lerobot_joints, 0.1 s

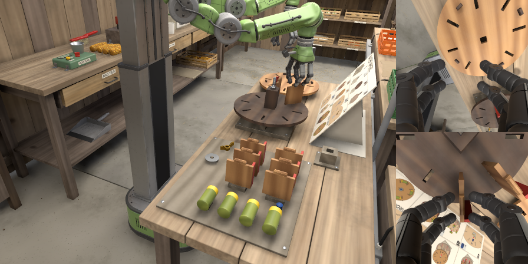R joints -32 32 20 52 134 130 30, 545 102 974, -1 2 -100, -72 70 2, 19, tips 18 -17 147, 18 18 147, -18 18 146, -18 -17 146. L joints 40 -13 80 42 116 158 -127, 401 443 1026, -5 -13 -99, 94 -35 0, 50, tips 18 33 147, 18 -33 147, -18 -33 147, -18 33 147. Torso joints 818. Base. Camera 680 -1100 1414, -37 77 -52, 90 44 1
{"right_j1.pos": -32.2, "right_j2.pos": 31.7, "right_j3.pos": 20.5, "right_j4.pos": 51.9, "right_j5.pos": 134.0, "right_j6.pos": 130.4, "right_j7.pos": 29.6, "right_grip.pos": 15, "right_thumb_x.pos": 18.1, "right_thumb_y.pos": -17.2, "right_thumb_z.pos": 146.5, "right_index_x.pos": 18.4, "right_index_y.pos": 17.9, "right_index_z.pos": 146.6, "right_middle_x.pos": -18.4, "right_middle_y.pos": 17.5, "right_middle_z.pos": 146.3, "right_ring_x.pos": -18.4, "right_ring_y.pos": -17.3, "right_ring_z.pos": 146.4, "left_j1.pos": 39.8, "left_j2.pos": -12.9, "left_j3.pos": 80.2, "left_j4.pos": 42.3, "left_j5.pos": 115.9, "left_j6.pos": 157.5, "left_j7.pos": -126.7, "left_grip.pos": 39, "left_thumb_x.pos": 18.4, "left_thumb_y.pos": 33.0, "left_thumb_z.pos": 146.8, "left_index_x.pos": 18.4, "left_index_y.pos": -32.5, "left_index_z.pos": 146.7, "left_middle_x.pos": -18.4, "left_middle_y.pos": -33.4, "left_middle_z.pos": 146.8, "left_ring_x.pos": -18.4, "left_ring_y.pos": 33.2, "left_ring_z.pos": 147.0, "t1.pos": 818.4, "forward.pos": 0.0, "left.pos": 0.0, "turn_left.pos": 0.0}

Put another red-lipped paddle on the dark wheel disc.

{"right_j1.pos": -31.1, "right_j2.pos": 28.8, "right_j3.pos": 24.6, "right_j4.pos": 53.7, "right_j5.pos": 130.3, "right_j6.pos": 136.0, "right_j7.pos": 26.8, "right_grip.pos": 20, "right_thumb_x.pos": 18.1, "right_thumb_y.pos": -20.5, "right_thumb_z.pos": 146.5, "right_index_x.pos": 18.4, "right_index_y.pos": 20.1, "right_index_z.pos": 146.6, "right_middle_x.pos": -18.4, "right_middle_y.pos": 20.5, "right_middle_z.pos": 146.3, "right_ring_x.pos": -18.4, "right_ring_y.pos": -20.2, "right_ring_z.pos": 146.4, "left_j1.pos": 39.8, "left_j2.pos": -12.9, "left_j3.pos": 80.2, "left_j4.pos": 42.3, "left_j5.pos": 115.9, "left_j6.pos": 157.5, "left_j7.pos": -126.7, "left_grip.pos": 40, "left_thumb_x.pos": 18.4, "left_thumb_y.pos": 33.1, "left_thumb_z.pos": 146.7, "left_index_x.pos": 18.4, "left_index_y.pos": -32.5, "left_index_z.pos": 146.7, "left_middle_x.pos": -18.4, "left_middle_y.pos": -33.5, "left_middle_z.pos": 146.6, "left_ring_x.pos": -18.4, "left_ring_y.pos": 32.7, "left_ring_z.pos": 146.7, "t1.pos": 818.3, "forward.pos": 0.0, "left.pos": 0.1, "turn_left.pos": 0.0}
